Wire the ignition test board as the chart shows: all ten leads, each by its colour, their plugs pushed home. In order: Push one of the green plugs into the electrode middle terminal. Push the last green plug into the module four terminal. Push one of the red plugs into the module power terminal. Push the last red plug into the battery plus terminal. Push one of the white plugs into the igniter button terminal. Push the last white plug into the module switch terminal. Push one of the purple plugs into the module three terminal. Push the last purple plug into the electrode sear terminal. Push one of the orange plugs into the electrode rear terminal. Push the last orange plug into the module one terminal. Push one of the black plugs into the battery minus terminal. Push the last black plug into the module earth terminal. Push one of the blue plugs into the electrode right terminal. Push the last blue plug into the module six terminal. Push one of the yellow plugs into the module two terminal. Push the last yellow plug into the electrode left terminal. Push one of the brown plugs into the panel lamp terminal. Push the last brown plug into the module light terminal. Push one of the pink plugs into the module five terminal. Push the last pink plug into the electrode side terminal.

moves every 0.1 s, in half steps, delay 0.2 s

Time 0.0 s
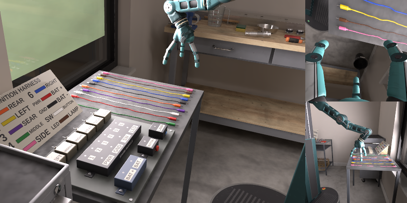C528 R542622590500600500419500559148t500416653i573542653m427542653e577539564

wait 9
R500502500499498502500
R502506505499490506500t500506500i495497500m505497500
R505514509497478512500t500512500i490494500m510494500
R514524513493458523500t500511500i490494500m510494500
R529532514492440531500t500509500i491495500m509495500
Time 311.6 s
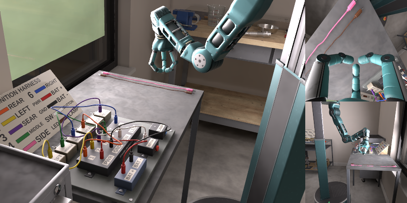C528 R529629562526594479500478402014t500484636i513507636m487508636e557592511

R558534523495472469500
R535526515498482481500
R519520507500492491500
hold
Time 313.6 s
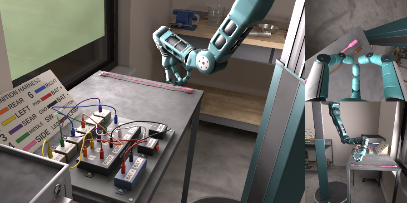C528 R544645566548585481509474404014t500484636i513507636m487508636e560593510

R517528493
R514520494
R512510494
R511504496
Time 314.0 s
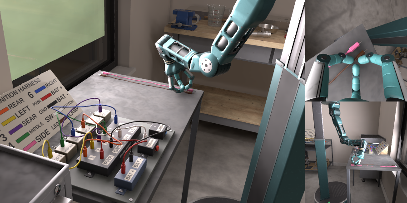C528 R547650565548586481509474404014t500484636i513507636m487508636e563595508

R511500496
R511500496t500501500
R509504495
R508506497
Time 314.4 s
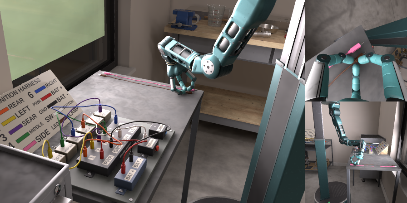C528 R550651564548586482509474404013t500485636i513507636m487508636e564596507

hold
Rt500499501
hold
hold
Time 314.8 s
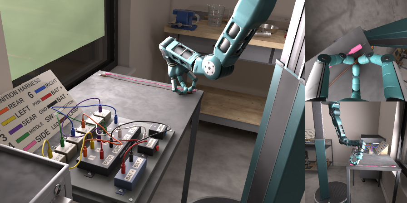C528 R550651564548586482509475404013t500486636i513507636m487508636e565596506

Rt500501501i499499500m501499500
Rt500504501i496498500m504498500
Rt500505500
Rt500500499i499500500m501500500
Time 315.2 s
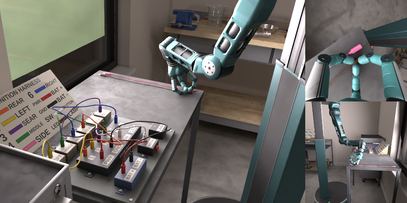C528 R550651564548586482509475404010t500487637i512507637m488507637e565596506

Rt500504497i496497497m505497496
Ri495497497m506497495
R501504498m506497496
Rt500503498
